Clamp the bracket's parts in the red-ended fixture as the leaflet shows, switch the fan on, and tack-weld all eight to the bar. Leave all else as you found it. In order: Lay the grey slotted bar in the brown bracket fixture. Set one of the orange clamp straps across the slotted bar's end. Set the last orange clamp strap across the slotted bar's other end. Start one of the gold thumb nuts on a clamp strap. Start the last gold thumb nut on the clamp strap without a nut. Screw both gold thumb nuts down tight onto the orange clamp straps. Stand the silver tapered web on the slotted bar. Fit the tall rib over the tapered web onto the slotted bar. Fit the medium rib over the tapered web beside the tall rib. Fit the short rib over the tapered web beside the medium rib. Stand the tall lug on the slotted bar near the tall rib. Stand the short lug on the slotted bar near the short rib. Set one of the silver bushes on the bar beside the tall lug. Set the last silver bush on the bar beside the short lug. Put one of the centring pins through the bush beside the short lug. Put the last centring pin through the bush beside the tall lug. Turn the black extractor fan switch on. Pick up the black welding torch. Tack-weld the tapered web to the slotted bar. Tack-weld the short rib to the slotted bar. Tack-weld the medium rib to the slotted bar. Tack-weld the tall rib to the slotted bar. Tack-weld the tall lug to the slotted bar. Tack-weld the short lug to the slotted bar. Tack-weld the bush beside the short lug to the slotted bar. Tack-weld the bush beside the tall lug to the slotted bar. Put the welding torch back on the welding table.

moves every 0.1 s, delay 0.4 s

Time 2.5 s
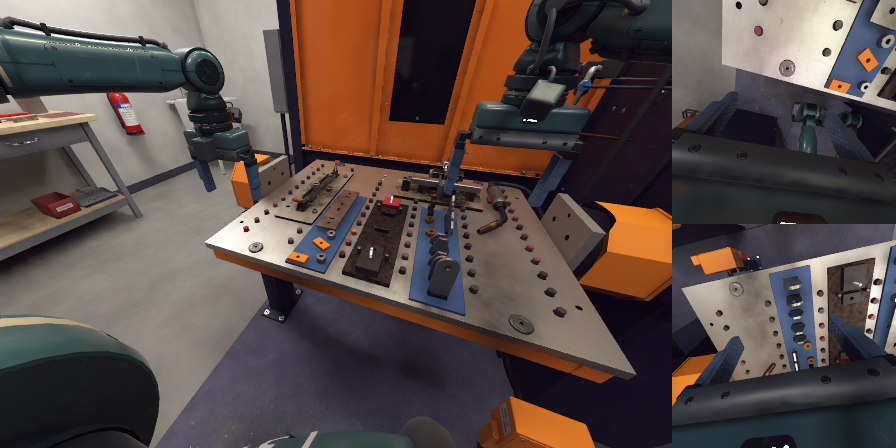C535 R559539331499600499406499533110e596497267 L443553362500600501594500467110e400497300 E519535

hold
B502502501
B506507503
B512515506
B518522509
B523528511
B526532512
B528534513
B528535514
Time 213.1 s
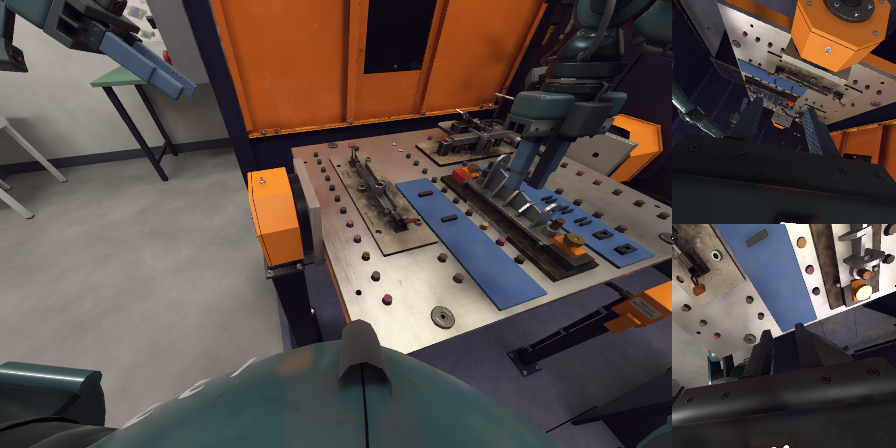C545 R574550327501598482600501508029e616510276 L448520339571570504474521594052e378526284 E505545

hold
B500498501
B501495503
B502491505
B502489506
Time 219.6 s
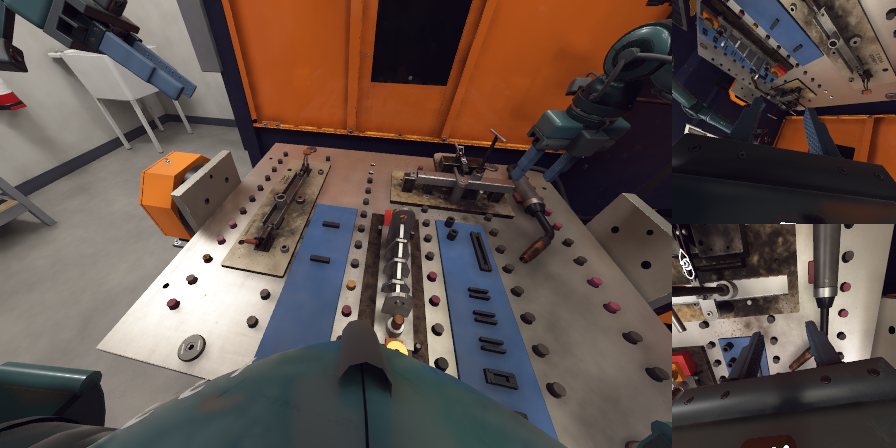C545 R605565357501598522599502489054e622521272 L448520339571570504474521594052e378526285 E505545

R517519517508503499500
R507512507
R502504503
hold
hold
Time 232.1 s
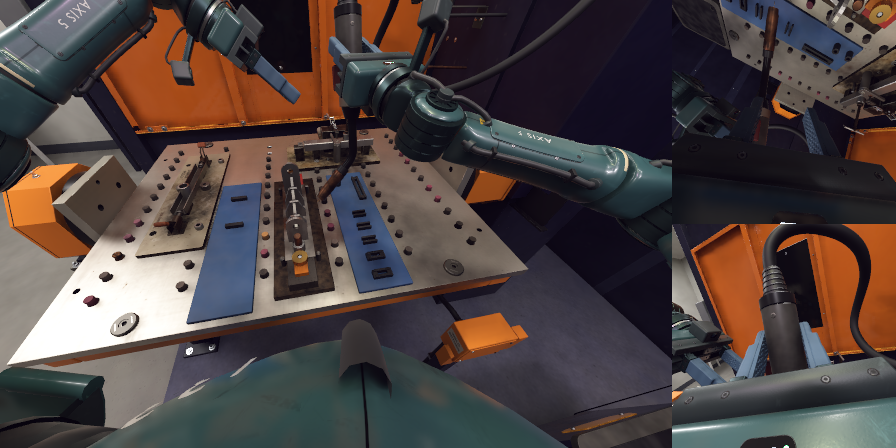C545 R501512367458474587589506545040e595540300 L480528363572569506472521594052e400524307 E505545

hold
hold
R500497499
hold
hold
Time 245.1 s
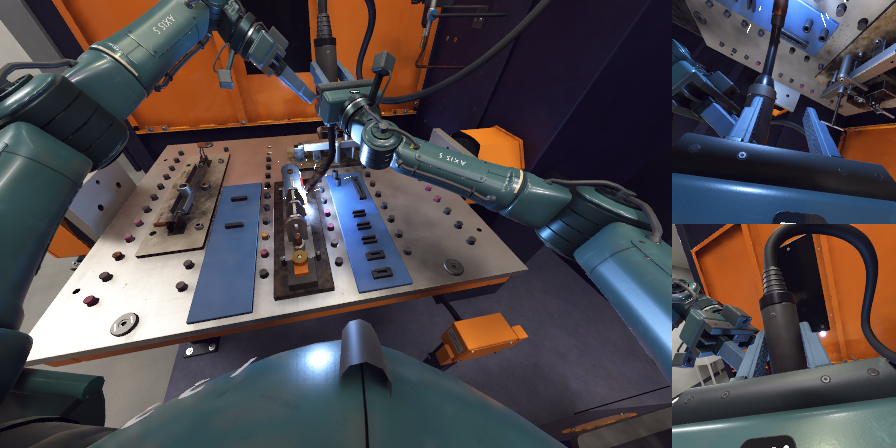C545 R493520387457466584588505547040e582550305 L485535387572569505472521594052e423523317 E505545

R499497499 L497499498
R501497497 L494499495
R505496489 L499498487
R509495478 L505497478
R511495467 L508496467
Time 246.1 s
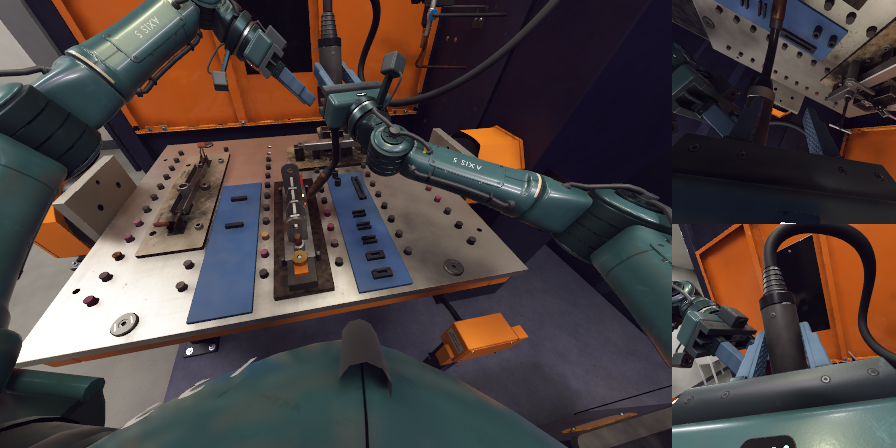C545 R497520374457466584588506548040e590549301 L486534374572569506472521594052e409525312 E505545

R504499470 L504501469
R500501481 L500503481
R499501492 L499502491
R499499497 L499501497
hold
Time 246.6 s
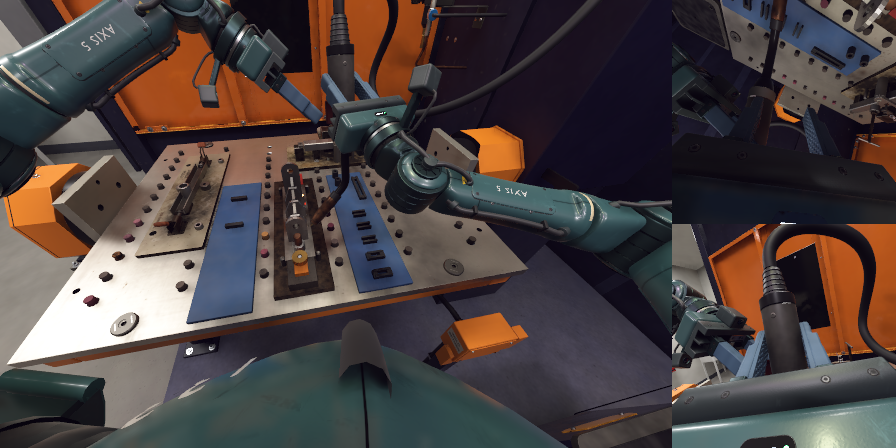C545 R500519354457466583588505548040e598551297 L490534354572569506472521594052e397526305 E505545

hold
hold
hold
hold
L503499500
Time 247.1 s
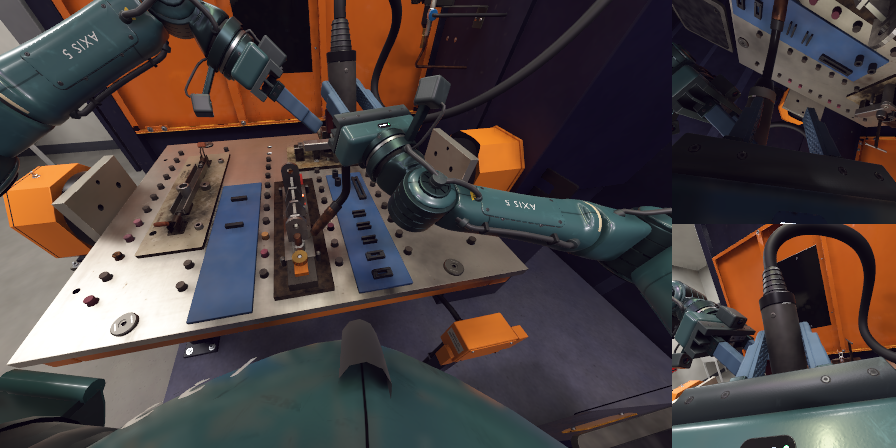C545 R500520351457466583588505548040e598552297 L490535351572569506472521594052e396527304 E505545

R500498501 L505499502
R499498500 L506500502
R498498499 L505500502
R497497498502501500500
Re499497502
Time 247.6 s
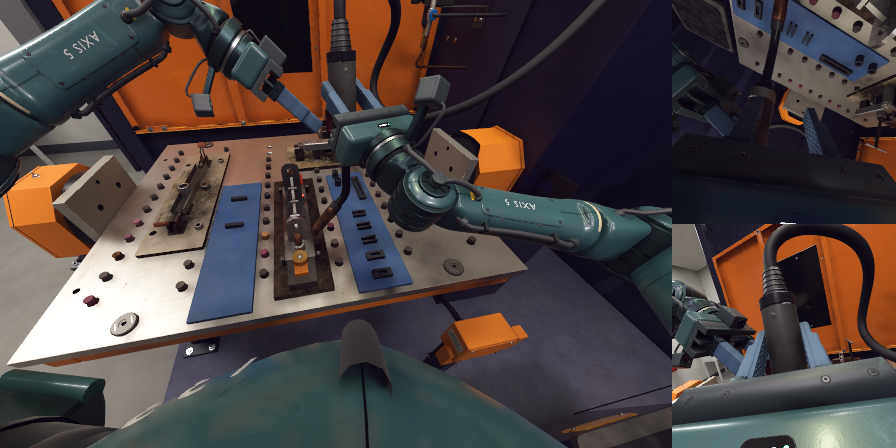C545 R500520351457466583588505548040e598552297 L490535351572569506472521594052e397526305 E505545

hold
hold
hold
R499498499
R501498499 L497499498
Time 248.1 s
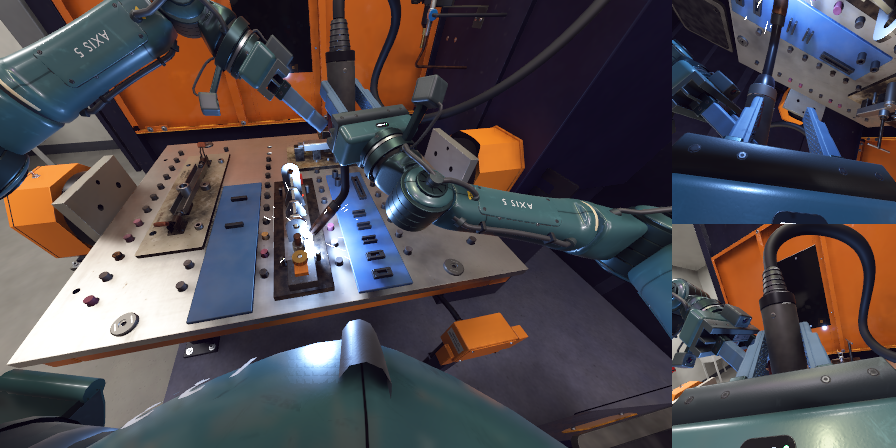C545 R500520351457466584588505547040e597551297 L492535352572569506472521594052e398526306 E505545

R502497498 L494499496
R504493493 L498496491
R506490489 L503493487
R505492486 L502494485
R500497486 L498499486
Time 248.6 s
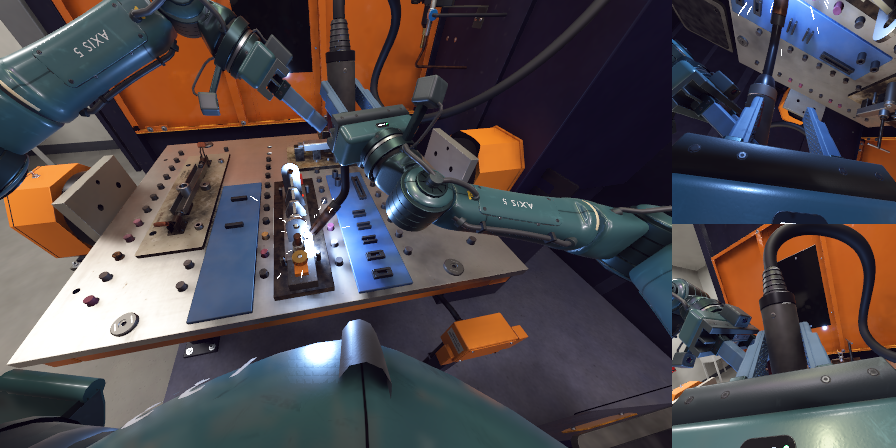C545 R500520351457466583588506548040e598551297 L490535351572569506472521594052e397527305 E505545

R495503489 L495504489
R493504493 L494506493
R496502497 L496504496
hold
R500499499
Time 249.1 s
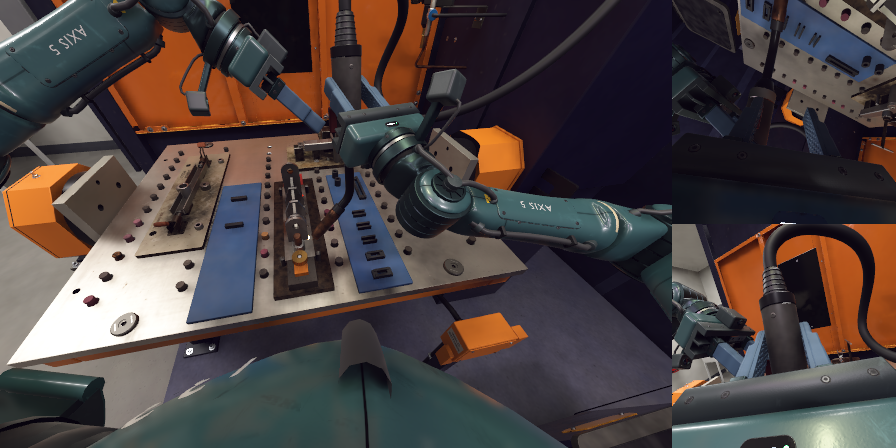C545 R501519346457466583588506548040e598551297 L490534345572569506472521594052e394526303 E505545

hold
hold
hold
L502500501
R499498500 L504500502
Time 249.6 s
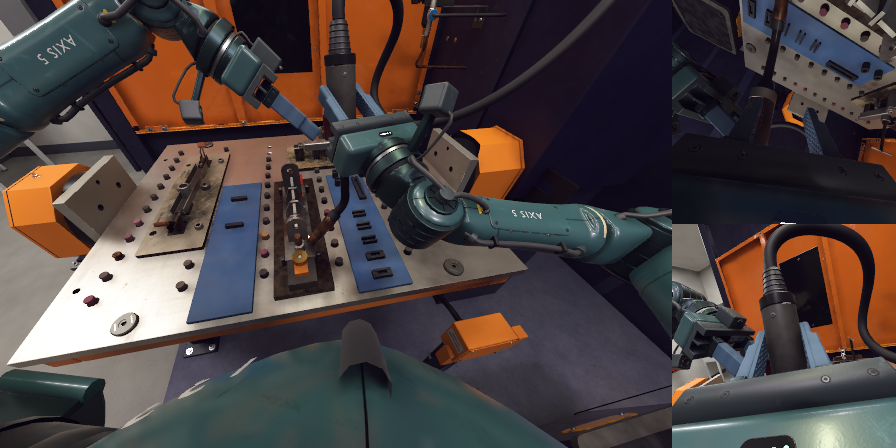C545 R499520344457466583588506548040e597552297 L489535344572569506472521594052e393527302 E505545

R498498500 L505500502
R497498499 L505499501
L504499500
hold
L502500500
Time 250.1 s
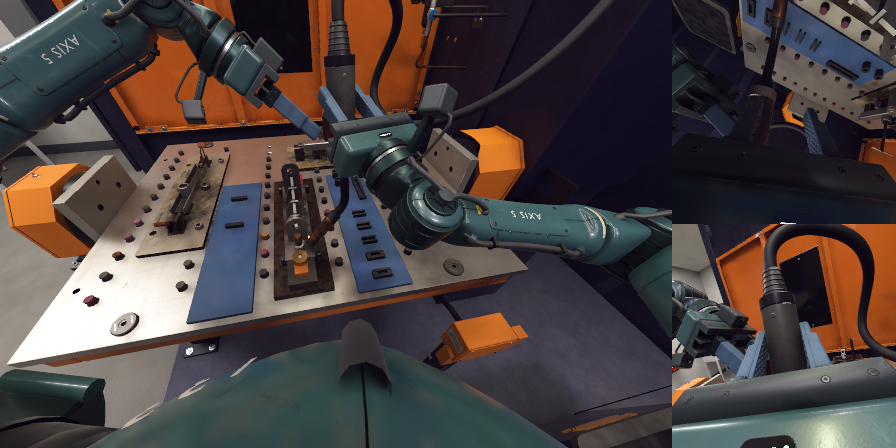C545 R499520344457466584588506548040e597552297 L490535345572569506472521594052e394527303 E505545

hold
hold
L501500499
R500497499 L497500498
R502496500 L495499499
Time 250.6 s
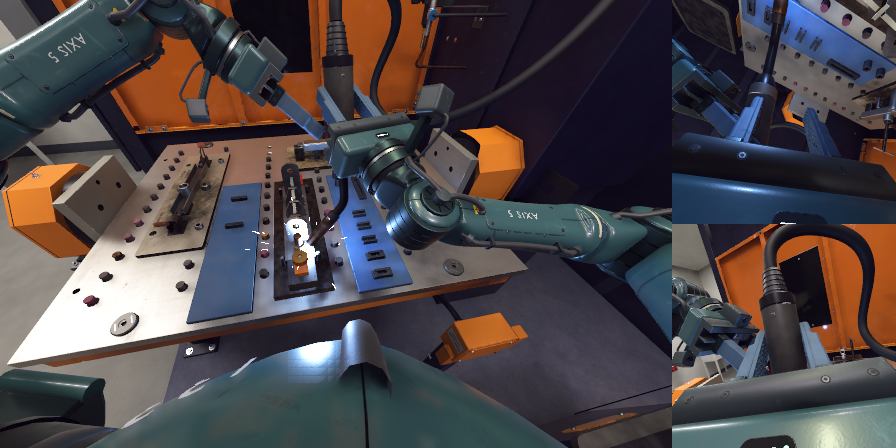C545 R499521344457466584588505547040e596552297 L491535345572569506472521594052e394527303 E505545

R506491507 L500493505
R509487516 L505489515
R505489529e500490502 L503491528
R497494540503502499500e492493507 L496496540
R492498545 L491499546
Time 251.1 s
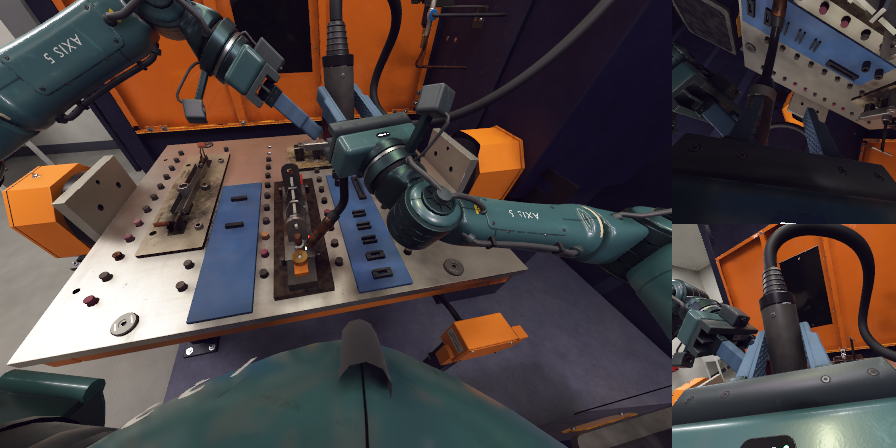C545 R500520345457466583588506548040e598551297 L490534346572569506472521594052e394527303 E505545

R491498546 L491500546
R492497545 L492500545
R492497545 L492500546
R492498543 L492499545
R493498541 L492499542
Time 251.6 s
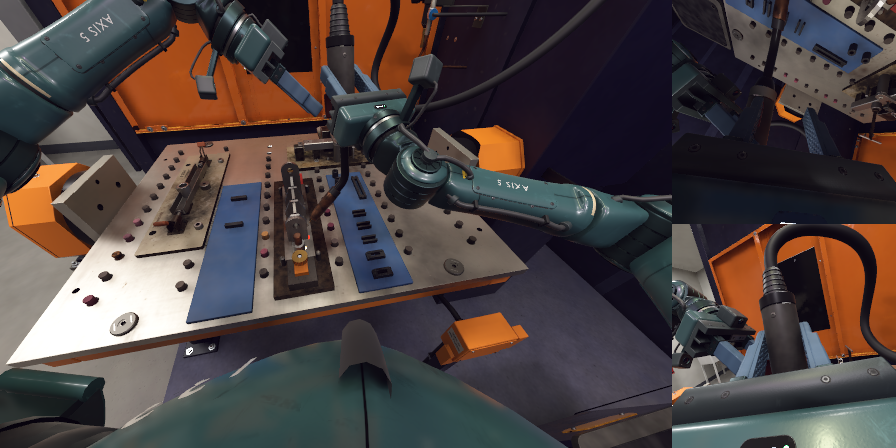C545 R499517363457465583588505547040e593549300 L488532363572569505472522594052e405525310 E505545

R493499534 L492501535
R493500526 L492502528
R491502518 L492504519
R491504508 L492507508
R491506500 L491507501
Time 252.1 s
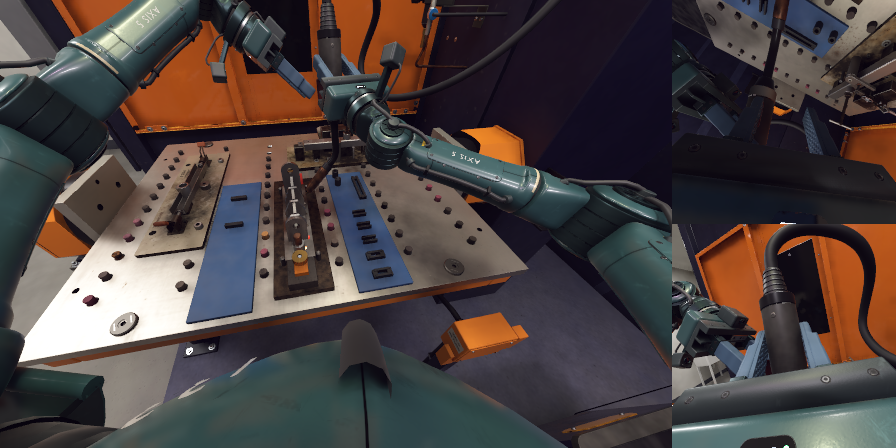C545 R495517386457465583588505547040e582549305 L484532386572569505472522594052e425521317 E505545

L494504499501499500500
hold
R501497499
hold
hold
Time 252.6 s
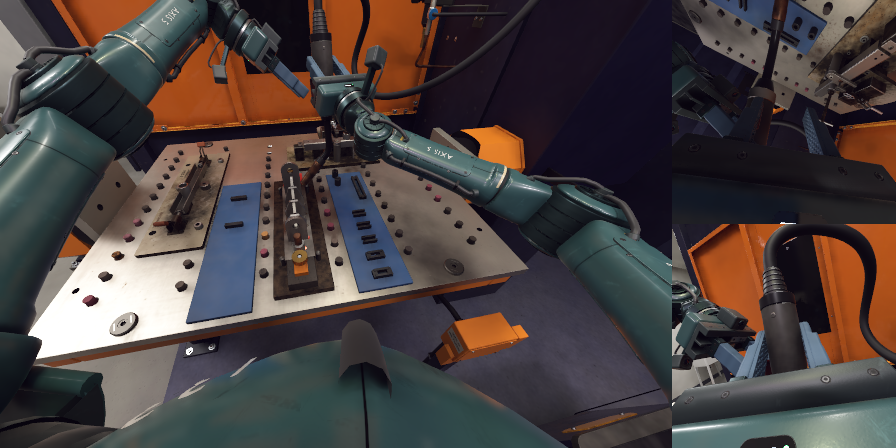C545 R490520392457465584588506547040e576551306 L480535392572569506472521594052e430520318 E505545

R501497499502500500500 L502498499
R501497498 L505498499
R500498498503500500500 L506498499
R497498498 L506499500
hold
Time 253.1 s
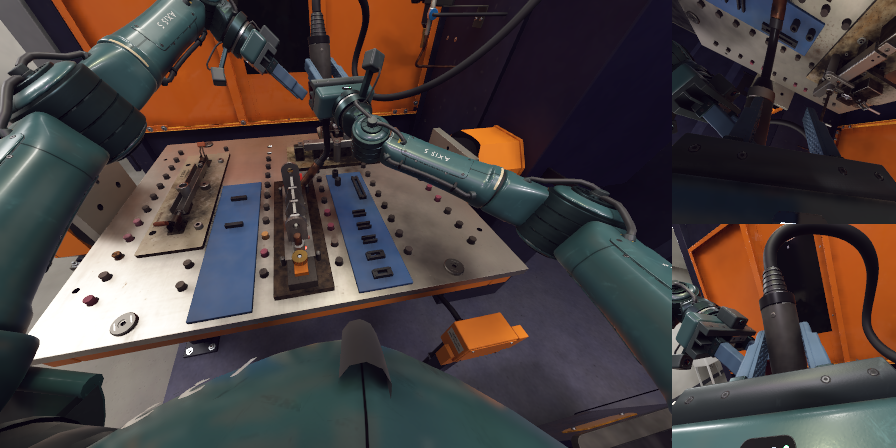C545 R490520392458465584588506547040e577551306 L480535392572569506472521594052e430520318 E505545

hold
hold
hold
hold
hold
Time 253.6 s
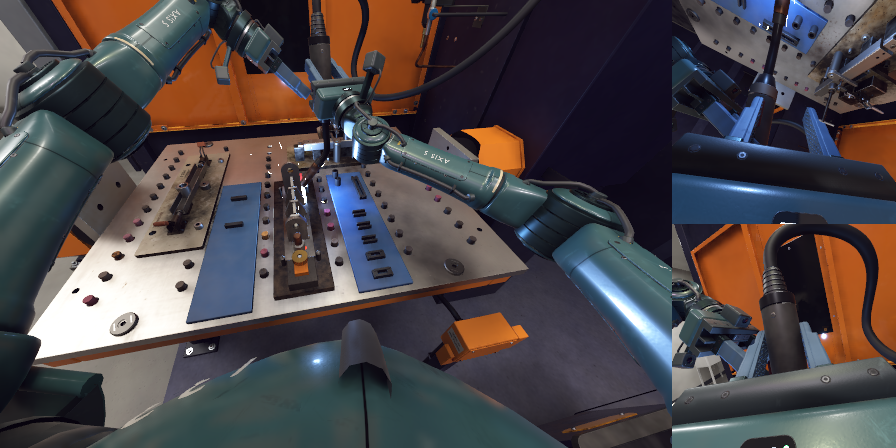C545 R490520392457464583588506548040e576551306 L482534392572569506472521594052e431520318 E505545

R500497498 L497500498
R502496499 L494499498
R504493501 L498495501
R508489504 L505492503
R510487504 L509491504
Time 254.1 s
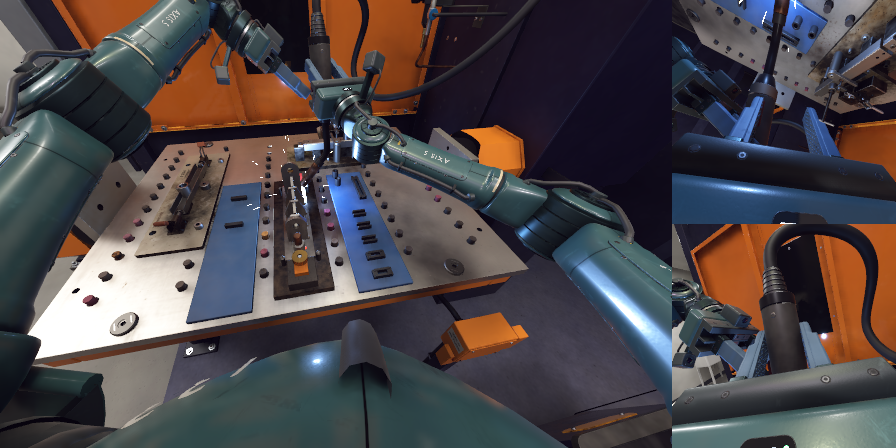C545 R490520392457464583588506548040e576551306 L481534392572569506472521594052e430520318 E505545

R509489504 L506493502e538484498
R505492502 L504496500e526490498
hold
hold
hold
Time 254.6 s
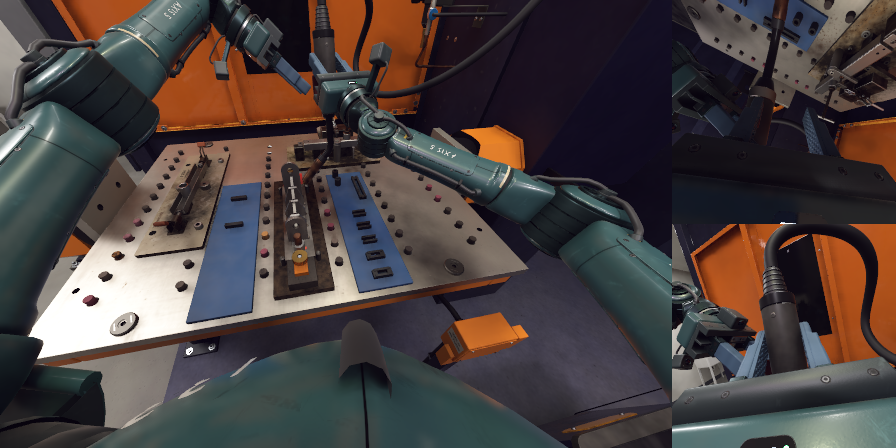C545 R493517393457464583587506548040e578549306 L482532393572569506472521594052e442515318 E505545

R501497499 L500499499
R503495500 L497498497e474506501
R506492502 L495497492e452512501
R507490503 L492498488
R507490503 L494497488
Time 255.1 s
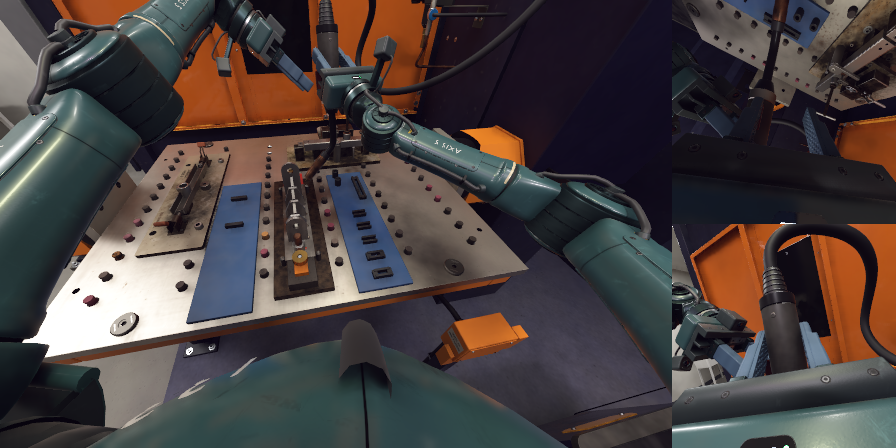C545 R494516394457464583587506548040e579549306 L483531393572569506472521594052e444514317 E505545

R507490502 L494498489
R513488501501501499500 L490497484
R526484499 L482494473
R539483496501502498500 L476492462
R545487489501502498500 L473492456
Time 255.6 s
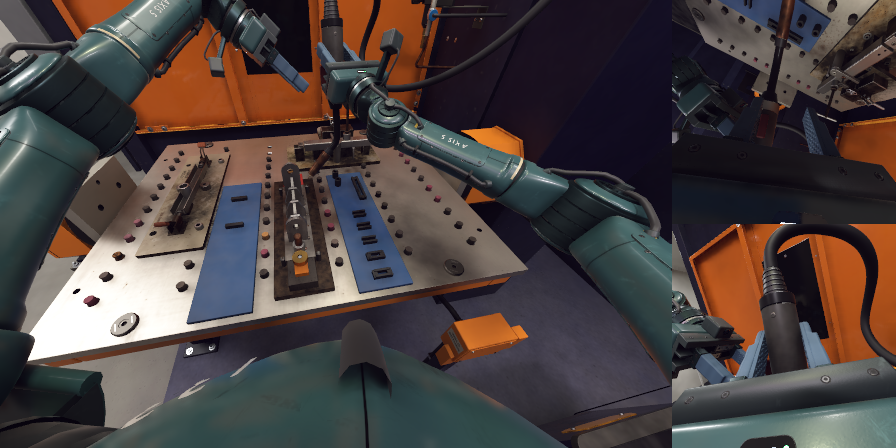C545 R497514395457464583587506548040e580547306 L481531389572569506471521594052e425519316 E505545

R547492483500503498500 L472492454
R547494481 L471491454
R547494481500502499500 L471492455
R547495482500502498500 L471492455499501500500
R547494481500502498500 L474493458
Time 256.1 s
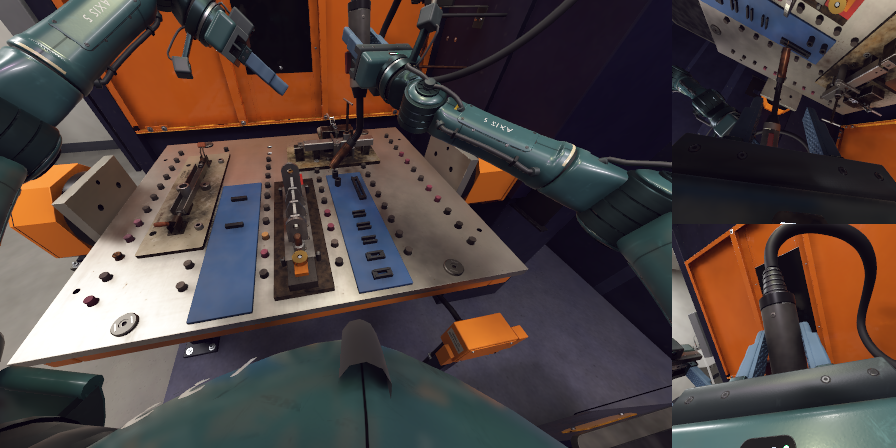C545 R514508393457467584588506548040e597541299 L470528372572569507471521593052e399524306 E505545

R547493481501503498500 L479493467
R547494481501503498500 L486496477
R546494482501502498500 L493498488
R543494483500502498500 L498499496
R534494487 Le500496499
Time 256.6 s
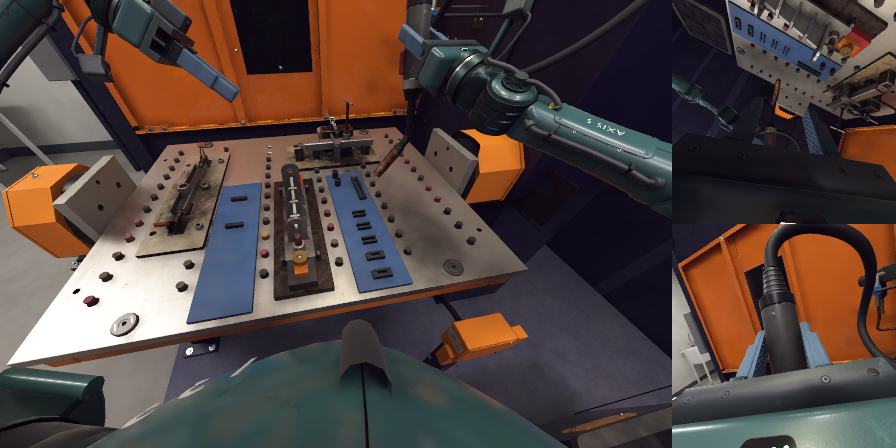C545 R538507383458471586589506546040e616537283 L456524350572569507471521593052e383527291 E505545

R523495491
R511497495
R503497498
hold
hold
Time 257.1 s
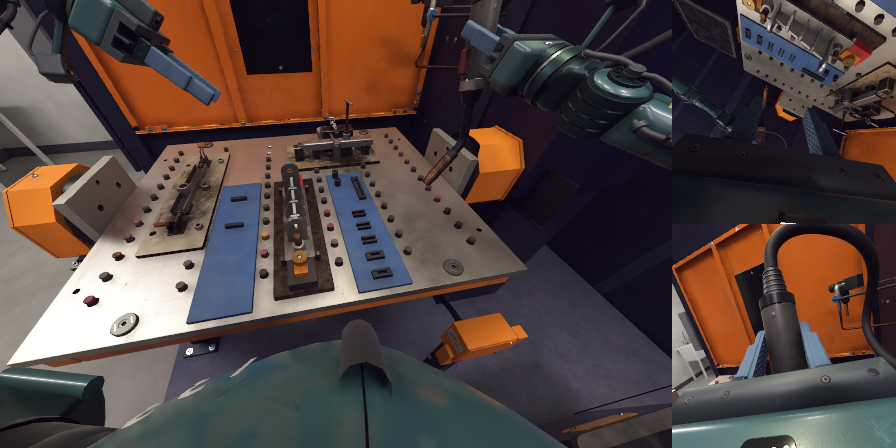C545 R559505375459474587590506544040e626535267 L453523346572569506472521594052e381526289 E505545

hold
hold
hold
R499496499
hold
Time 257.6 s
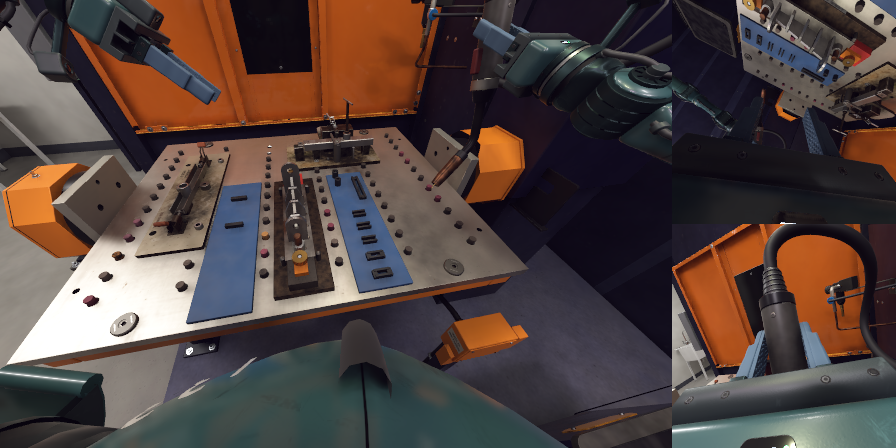C545 R561505374459474587590506544040e627535266 L453523346572569506472521594052e381526289 E505545

hold
hold
B501500501
B505500509
B513500524
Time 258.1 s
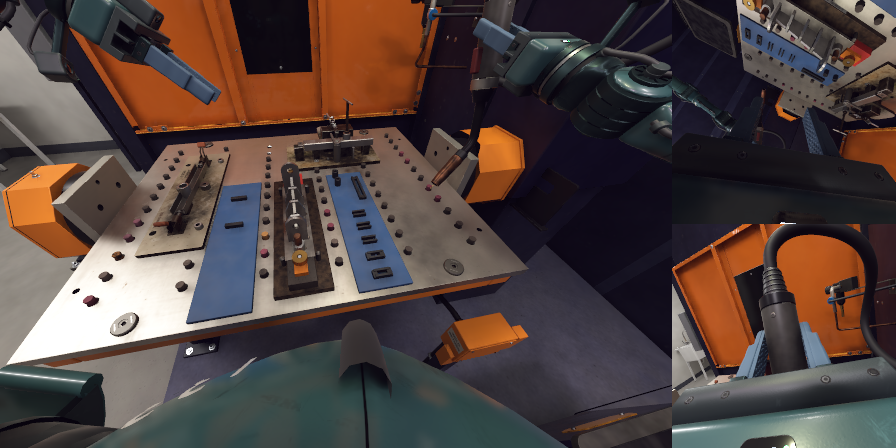C545 R561505374459473587590506544040e626535266 L453523346572569506472521594052e381526289 E505545

B522500541
B529501555
B534501565
B537501570
B537501569
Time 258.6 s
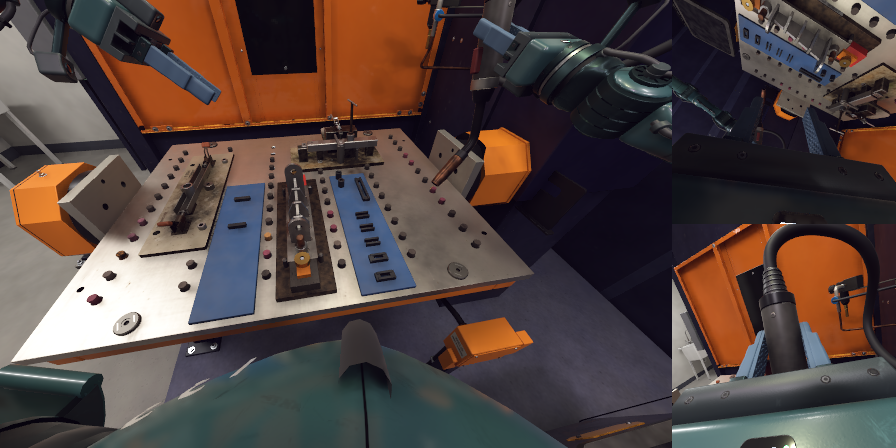C545 R561504374460473587590506543040e626535270 L453523346572569506472521594052e380526288 E505545

R501498499501501498500 B533501563
R500497498 B527501553
B520500539
B511500521
hold
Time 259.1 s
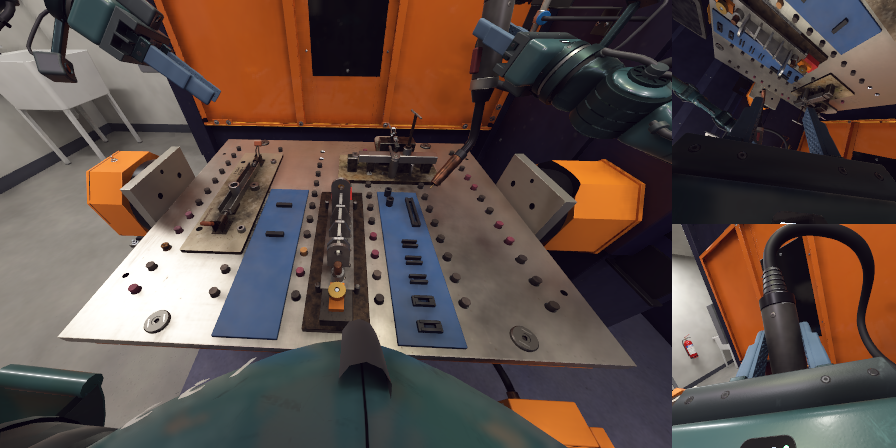C545 R561505374459474587590506544040e626535266 L453523346572569506472521593052e381526289 E505545

hold
hold
hold
hold
hold
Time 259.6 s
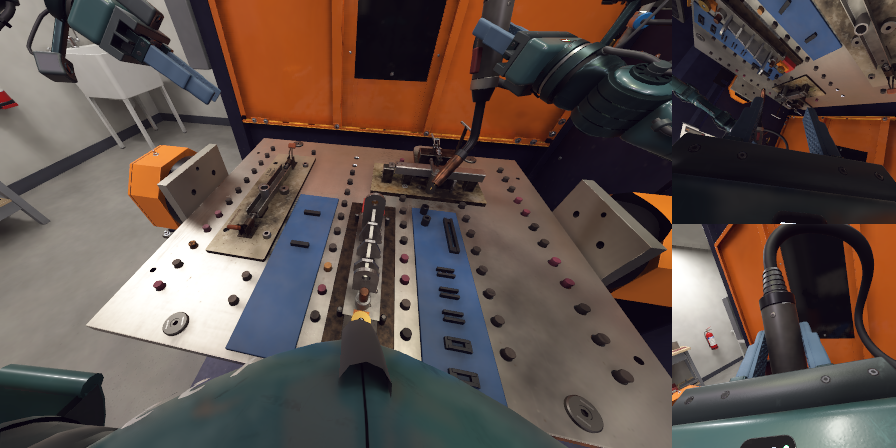C545 R561505374459474588590505543040e627534266 L453523346572569506472521594052e381526289 E505545

R500498499
hold
hold
hold
R510504503501497499500
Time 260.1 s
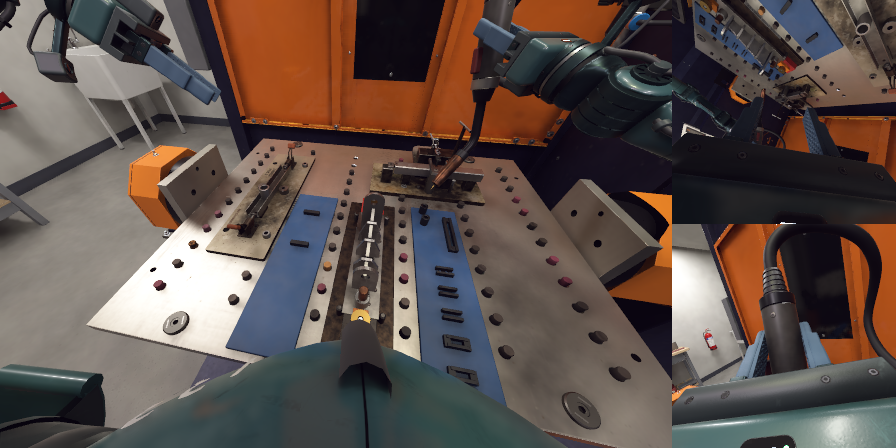C545 R561505374460474588590505543040e627534266 L453523346572569506472521594052e381526289 E505545

R522511506501492500500
R535520509499489500500
R541525510496489499500
R543527511493492499500
R540528511490496498500
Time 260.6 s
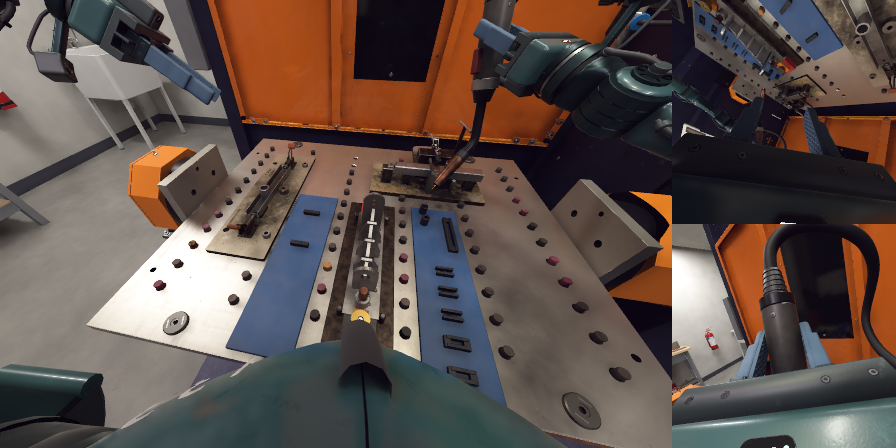C545 R565507375454474585587506549040e627539265 L453523346572569506472521594052e381526289 E505545

R532527510488502497500
R524523508487507496500
R518520505486509495500
R515518504486511495500
R513517503487511495500
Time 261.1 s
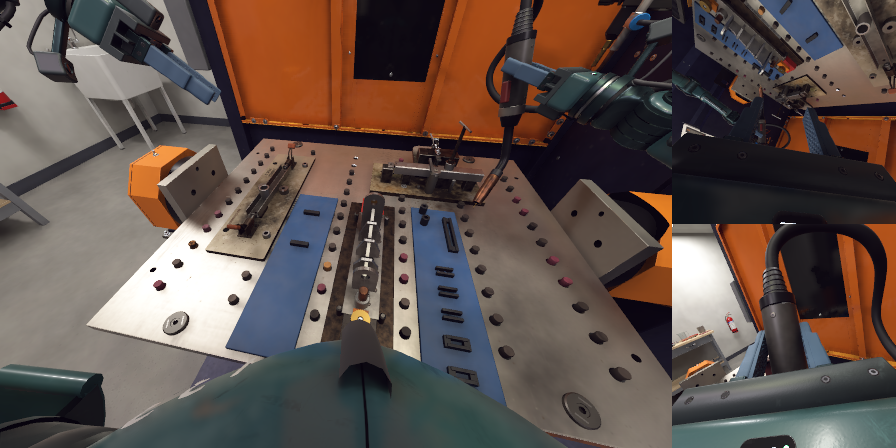C545 R584522380443487581580513558040e628543263 L453523346572569506472521594052e381526289 E505545

R513516503488511494500e498464498
R514515503487511494500e495462501
R514515502487511494500e493465503
R514515502487511494500
R514516502487511494500
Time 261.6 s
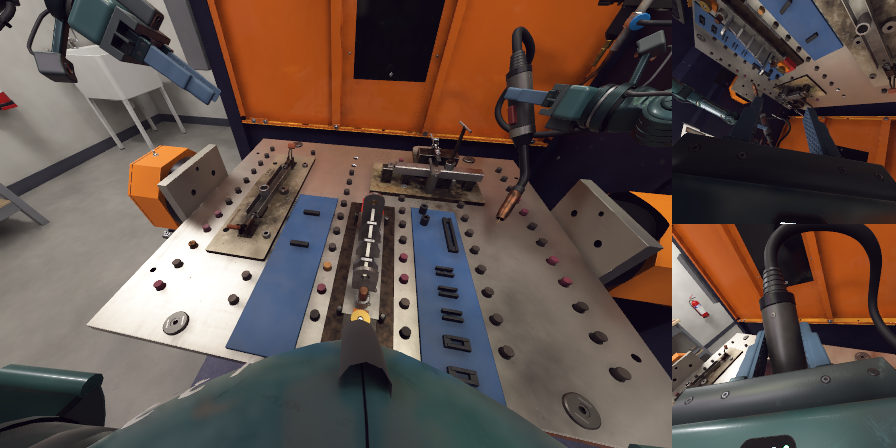C545 R593535384460518590591520537040e629528260 L453523346572569506472521594052e381526289 E505545

R514515502487511494500e489479511
R514516502486511494500e490488513
R515516502486511494500e490492516
R514516502486511494500e490494516
R514517501486511494500e490498518
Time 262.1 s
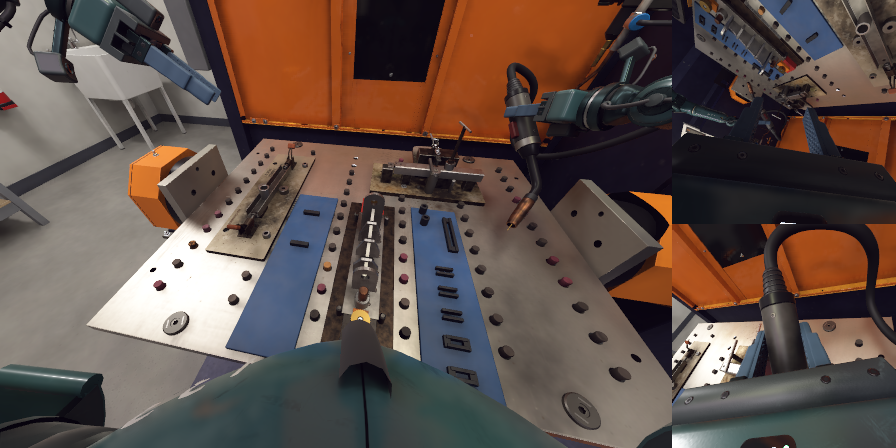C545 R600545385480544587597518514040e624512263 L453523346572569506472521594052e381526289 E505545

R514519501486510494500e489500520
R512524502485509494500e488506524
R510530503484508495500e487513528
R508540504483506497500e484518531
R507545505483504499500
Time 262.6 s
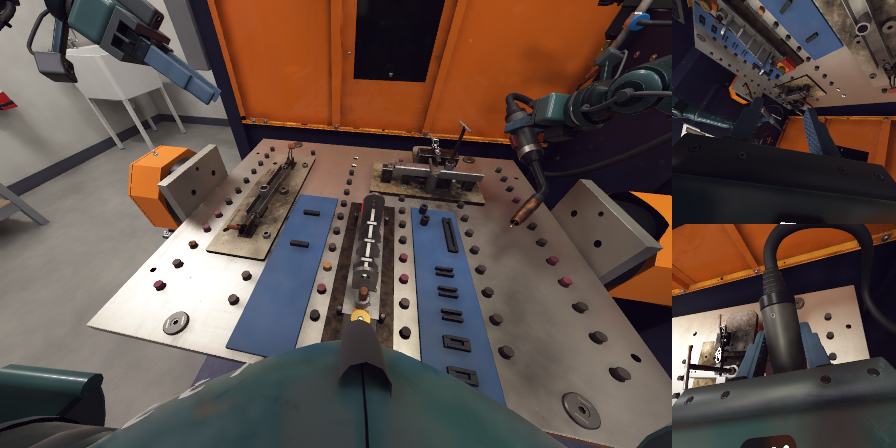C545 R607554386498565576599511492040e619511272 L453523346572569506472521594052e381526289 E505545

R504539504487502500500
R501528503491500500500
R500513501
R500504500
R500498499500501499500
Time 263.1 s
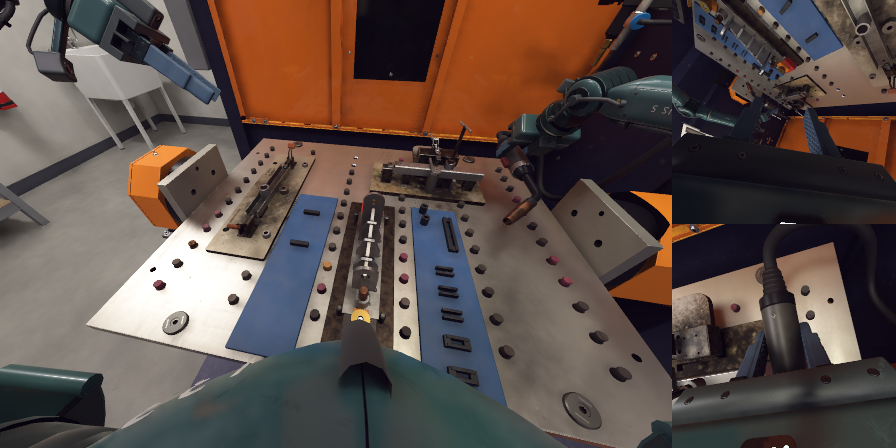C545 R611576389508586551598503480040e610519286 L453523346572569506472521594052e381526289 E505545

R500497499499501500500
R500497499498500500500
hold
hold
hold
